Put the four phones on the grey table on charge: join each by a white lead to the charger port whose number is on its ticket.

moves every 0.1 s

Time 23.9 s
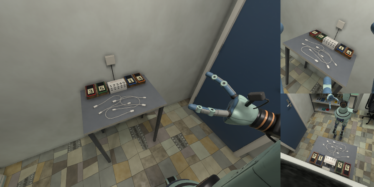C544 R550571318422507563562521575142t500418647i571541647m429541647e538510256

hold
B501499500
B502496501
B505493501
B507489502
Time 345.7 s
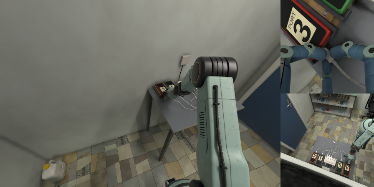C544 R557667416481580557525560424008t500491630i511507631m488507631e555551325

R498501503m518492486
hold
R498501503t500503499i482493486
hold
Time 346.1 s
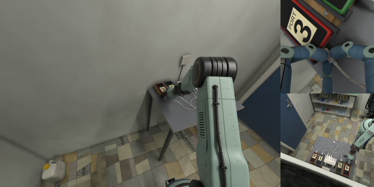C544 R557667416481580557525560424007t500492628i511507631m488507631e555551326

hold
R498501503t500503499i481493484m519491484
R498501504i480493483m520491483
R498501505i480492483
hold
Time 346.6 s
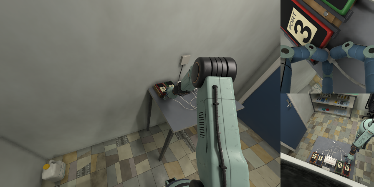C544 R557667416481580557525560424007t500493628i511507631m488508631e555552326

R498501505
R497501505i480492482
R497501506t500503500
hold
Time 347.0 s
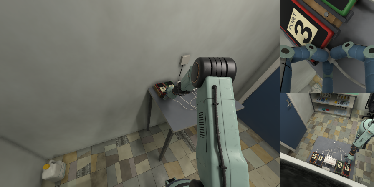C544 R556667417481580557525560424007t500493628i511508631m488508631e555552326

R497501505t500502501i480492483
R498500505
R498500504
R499501502t500501501i480492482
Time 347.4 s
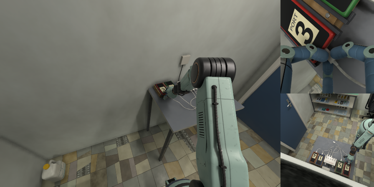C544 R556667417481580557525560424007t500493628i511508631m488508631e555552326

R499501501
R499501500i484493487m516493488
Rt500501500i494498496m506497496
R500500499t500499500i501501500m499501500
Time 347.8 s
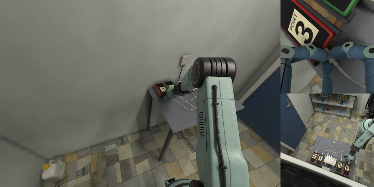C544 R556667417481580557525560424007t500493628i511507631m488508631e555552326

R500499499t500497500i503502500m497502500
R500497499t500495500i504503500m496503500
R501495496
R502495493t500495501m499501500
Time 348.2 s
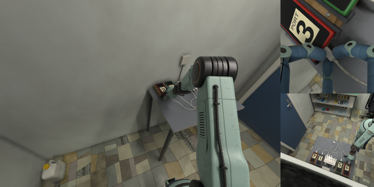C544 R557665416481580557525560424016t500489629i515510631m484510632e555550325

R502496492t500495503i501500501m500500501
R503497492t500495503
Rt500496503m500499501
Rt500497501
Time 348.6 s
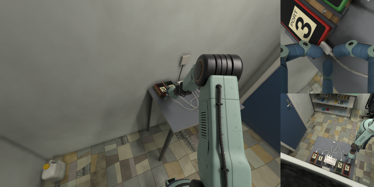C544 R558664413481580557525560424020t500483632i516510632m484510633e556548323

Rt500498501
hold
R500499499
R501495497i501500500
R502488495
